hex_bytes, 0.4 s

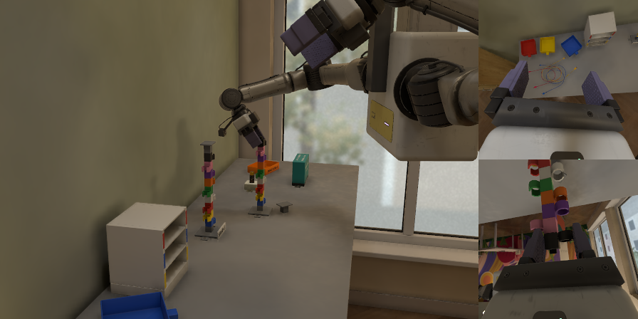R 64 387 1733, 55 82 -14, 25 0 97, 47. L 102 35 828, -76 63 17, 41 26 87, 94. Base. Camera 643, 0 25 97, 100 0 0

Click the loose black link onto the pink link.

7FF8038037F57F38055CF800800800800800800000800800800
